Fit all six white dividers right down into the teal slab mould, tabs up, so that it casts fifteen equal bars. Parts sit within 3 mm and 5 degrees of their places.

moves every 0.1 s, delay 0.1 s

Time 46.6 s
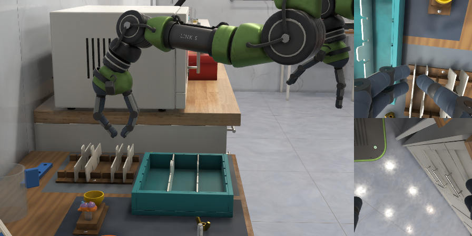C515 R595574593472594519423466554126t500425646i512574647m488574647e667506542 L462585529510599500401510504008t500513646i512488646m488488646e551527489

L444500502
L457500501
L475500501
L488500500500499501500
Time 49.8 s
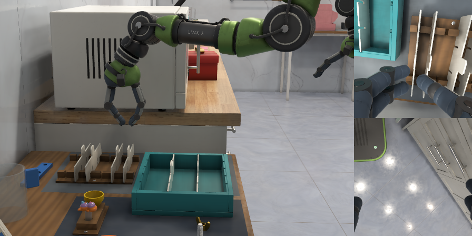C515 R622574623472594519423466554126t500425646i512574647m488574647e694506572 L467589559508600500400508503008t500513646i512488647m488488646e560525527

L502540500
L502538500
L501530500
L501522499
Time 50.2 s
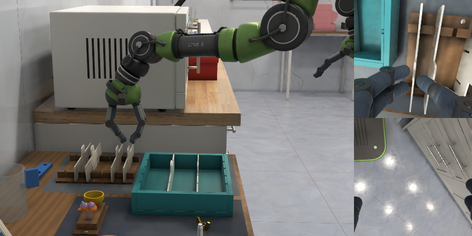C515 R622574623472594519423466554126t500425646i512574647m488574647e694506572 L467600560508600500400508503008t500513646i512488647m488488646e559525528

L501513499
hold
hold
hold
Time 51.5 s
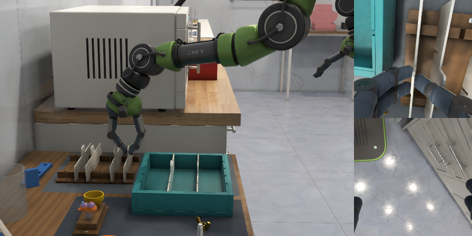C515 R622574623472594519423466554126t500425646i512574647m488574647e694506572 L467606559508600500400508503000t500508645i512493647m488493646e558525528

L501494500
L501485500i500517492
L502470498
L504453495
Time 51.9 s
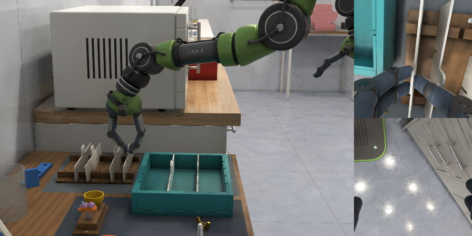C515 R622574623472594519423466554126t500425646i512574647m488574647e694506572 L467604559508600500400508503000t500507645i512493647m488493646e558525528

L510447486500496500500
L519451472500487499500
L527465462500477499500
L529477458500469498500
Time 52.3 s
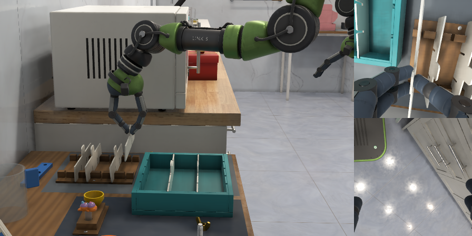C515 R622574623472594519423466554126t500425646i512574647m488574647e694506572 L470590556508600500400508499000t500507645i512493647m488493646e563526526

L528487459499465498500
L527493461499463498500
L526496461499462498500
L527498461499461498500
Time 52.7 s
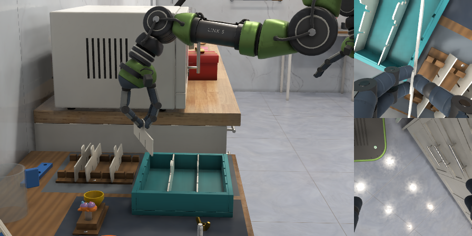C515 R622574623472594519423466554126t500425646i512574647m488574647e694506572 L480584541509600504409510459000t500507645i512493647m488493646e574527521

L526499461499461498500
L527500461499462498500
L527501461499462498500
L527502461499462498500t500481490
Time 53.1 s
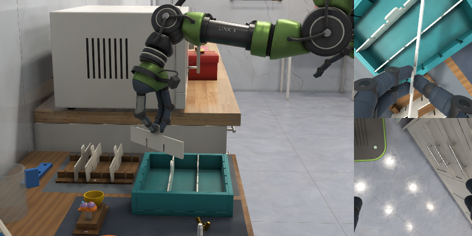C515 R622574623472594519423466554126t500425646i512574647m488574647e694506572 L487583531509599507431511429000t500507645i512493647m488493646e579527520

L527504462499462498500
L527506462499462498500
L525509464499465498500
L523514467499469498500
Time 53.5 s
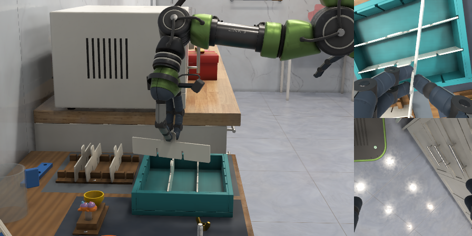C515 R622574623472594519423466554126t500425646i512574647m488574647e694506572 L497585517507599510471512405000t500507645i512493647m488493646e584526520

L518518474499477499500
L512520483
L507517492499494499500
hold
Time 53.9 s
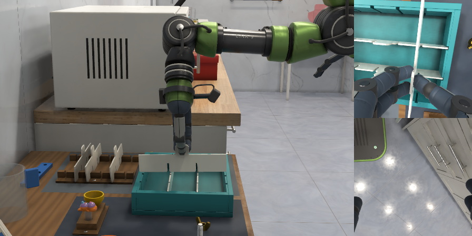C515 R622574623472594519423466554126t500425646i512574647m488574647e694506572 L502590509505599511496512401000t500507645i512493647m488493646e586526521

hold
hold
hold
hold
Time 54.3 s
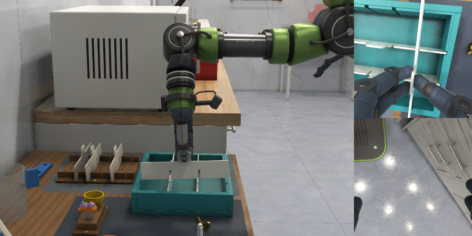C515 R622574623472594519423466554126t500425646i512574647m488574647e694506572 L503592509506599511497511401000t500507645i512493647m488493646e586526521

hold
L499500500
L498500500
L497501500500499501500
L498503500
L499505500
L500507500
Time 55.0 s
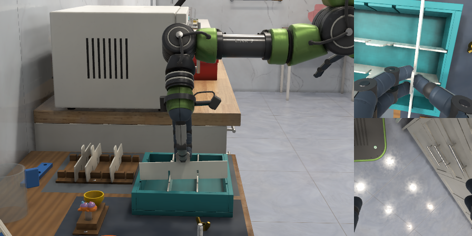C515 R622574623472594519423466554126t500425646i512574647m488574647e694506572 L502593509505599511497511401000t500507645i512493647m488493646e585526521

L500506500
L499505500
L498504500
L499505500500500501500
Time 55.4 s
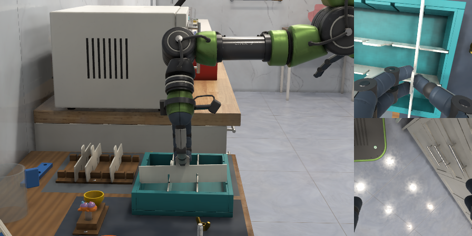C515 R622574623472594519423466554126t500425646i512574647m488574647e694506572 L502595509505599511497511401000t500507645i512493647m488493646e585526521

L500506500500500502500
L502506500500500503500
L502507500
L502507500500500502500t500482490i500517491m500516492
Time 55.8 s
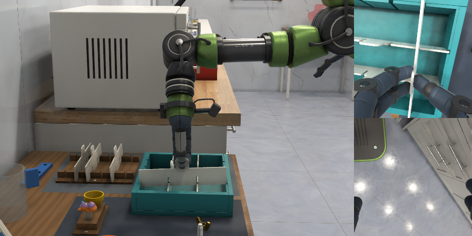C515 R622574623472594519423466554126t500425646i512574647m488574647e694506572 L502597509503599511497511401000t500507645i512493647m488493646e586526521

L502508500500500502500
L502507500
L501508500500500502500
L501507500
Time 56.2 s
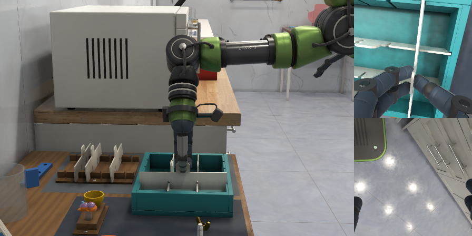C515 R622574623472594519423466554126t500425646i512574647m488574647e694506572 L502599509501599511497511401000t500507645i512493646m488493646e587526521

L501508500
L501507500
L500507500
L500507500
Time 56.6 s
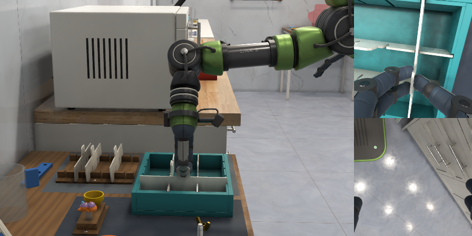C515 R622574623472594519423466554126t500425646i512574647m488574647e694506572 L503602509500599511497511401000t500507645i512493646m488493646e587526521

L500508500
L500508500
L500507500
L500505500
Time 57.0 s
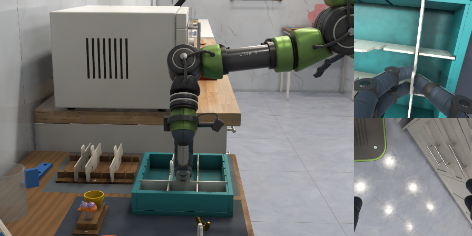C515 R622574623472594519423466554126t500425646i512574647m488574647e694506572 L502604509500599511497511401000t500507645i512493646m488493646e587526521

L500503500
hold
hold
L500500500
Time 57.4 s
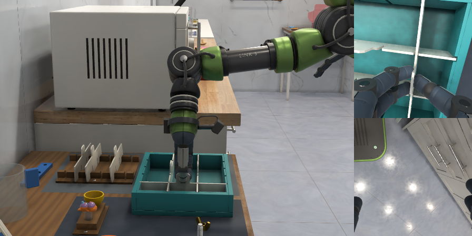C515 R622574623472594519423466554126t500425646i512574647m488574647e694506572 L502605509500599511497511401000t500507645i512493646m488493646e586526521

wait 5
Lt500489495i500510495m500510495
L500499500t500498499i500502499m500502499
L500497500t500501500i500499500m500499500
L500495500t500502500i500498500m500498500
L500487501t500503500i500497500m500497500
L499478503500502500500
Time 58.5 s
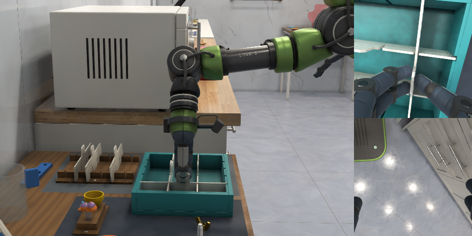C515 R622574623472594519423466554126t500425646i512574647m488574647e694506572 L502604509500599511497511401002t500510645i512491647m488490646e587526521

L491470512500510500500
L483468522500519500500t500502500i500498500m500499500
L474473531500528501500m500499500
L470480536500533501500
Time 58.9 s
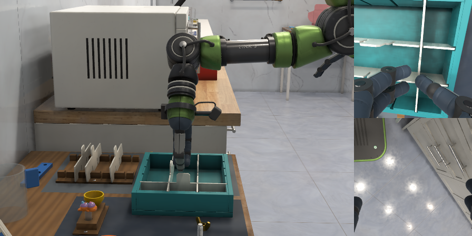C515 R622574623472594519423466554126t500425646i512574647m488574647e694506572 L500596511501599511489511401006t500512645i512489647m488489646e587526521

L469487538500535501500
L468492539499536501500t500501500
L469495539499536501500
L468497540500536501500
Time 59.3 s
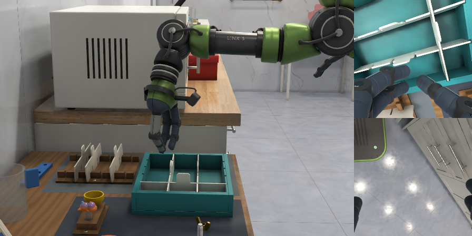C515 R622574623472594519423466554126t500425646i512574647m488574647e694506572 L489591524505600509449510415008t500513645i512488647m488488646e579527520

L469498540500536500500
L468499540500536501500
L468500539500536501500
L469501539500535501500
